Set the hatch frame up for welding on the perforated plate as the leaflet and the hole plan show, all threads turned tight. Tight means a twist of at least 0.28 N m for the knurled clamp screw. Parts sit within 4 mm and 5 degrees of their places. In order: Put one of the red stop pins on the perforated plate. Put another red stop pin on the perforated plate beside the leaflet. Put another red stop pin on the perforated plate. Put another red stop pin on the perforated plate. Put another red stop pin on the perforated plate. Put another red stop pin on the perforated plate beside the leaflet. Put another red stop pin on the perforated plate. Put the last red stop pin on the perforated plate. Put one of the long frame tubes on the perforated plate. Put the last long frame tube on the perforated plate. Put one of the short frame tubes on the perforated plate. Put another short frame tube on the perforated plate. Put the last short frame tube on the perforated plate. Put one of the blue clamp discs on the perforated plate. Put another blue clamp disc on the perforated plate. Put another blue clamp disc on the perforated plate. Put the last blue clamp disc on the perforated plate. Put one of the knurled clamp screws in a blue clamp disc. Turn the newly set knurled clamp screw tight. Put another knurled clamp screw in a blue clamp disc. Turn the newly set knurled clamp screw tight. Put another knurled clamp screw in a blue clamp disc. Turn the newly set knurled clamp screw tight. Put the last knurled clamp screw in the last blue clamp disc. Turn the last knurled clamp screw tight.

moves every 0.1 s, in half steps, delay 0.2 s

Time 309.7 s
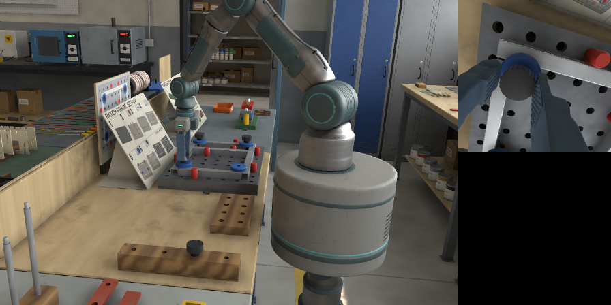C518 R458628627499600500513500599047e509490592

R500498498500486500500
R496498499500462500500
R488498499500430500500
R482498494500400500500
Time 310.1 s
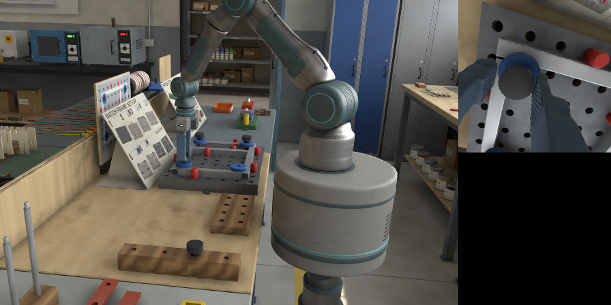C518 R458628627499600500507500600047e508490592

R481498490500380500500
R482496484500374500500
R485496482500372500500
R489498476500372500500
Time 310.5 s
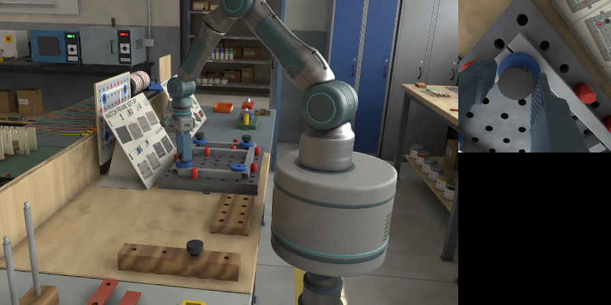C518 R455628627500600500440500580047e506492591

R495498475501372502500
R501498474501372502500
R504496475500372500500
R510498477500372500500
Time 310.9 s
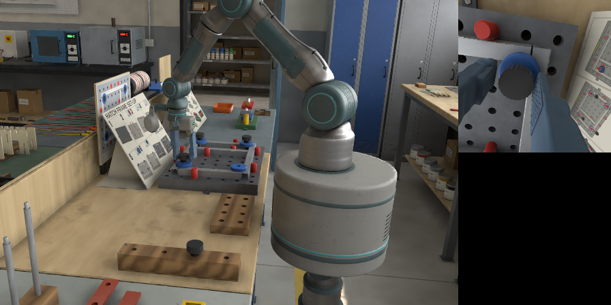C518 R452628622500600501400500504047e505491588

R515498479498372499500
R520498481498372499500
R522496485500372500500
R525498490500372500500
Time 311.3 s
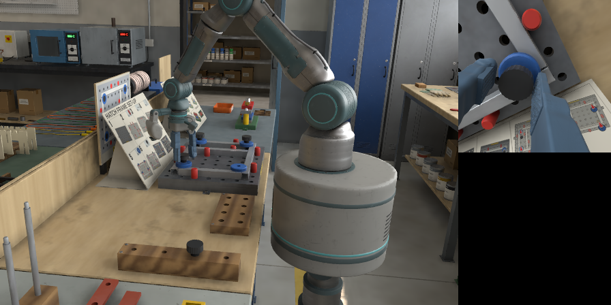C518 R454628618500600500434500425047e506489587

R525498498500372500500
R525498504500372500500
R526498507500372500500
R524498511500372500500
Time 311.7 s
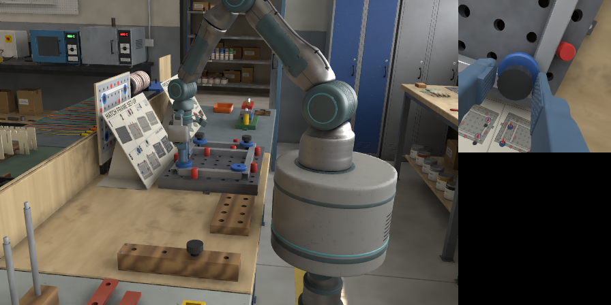C518 R459628617499600500517500401047e508487586

R519498515501372498500
R513496519501372499500
R508496521502372499500
R503498523500372500500
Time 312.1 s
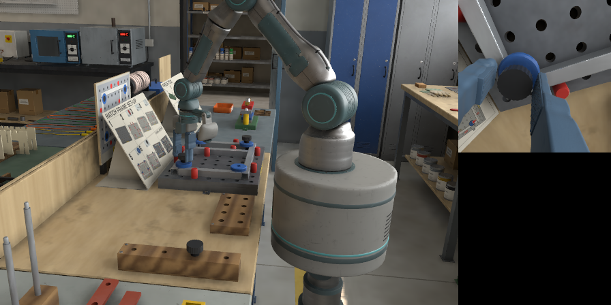C518 R463628619500600500587500451047e510487588

R500498520500384500500
R495498514500408500500
R494498507502442500480
R496498500502472501500
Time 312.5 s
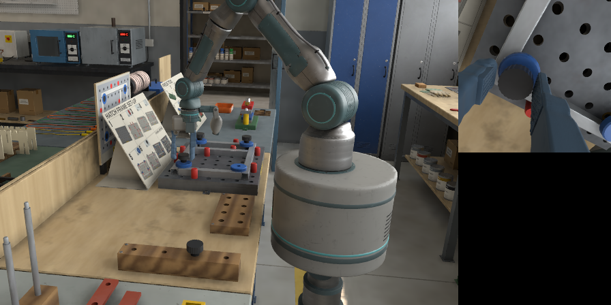C518 R463628624500600500595500531047e510488591

hold
R501496498
hold
hold
